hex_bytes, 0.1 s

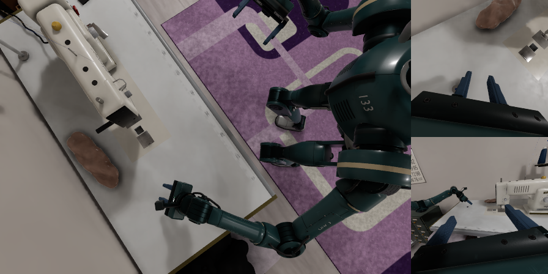R 142 700 419, -66 7 -75, -75 -10 65, 110. L -133 898 -76, -58 80 16, 27 0 96, 36. Camera 960, 1 99 13, 100 -1 0

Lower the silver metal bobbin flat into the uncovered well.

8008008008008008000007907617C78108017ECAC3
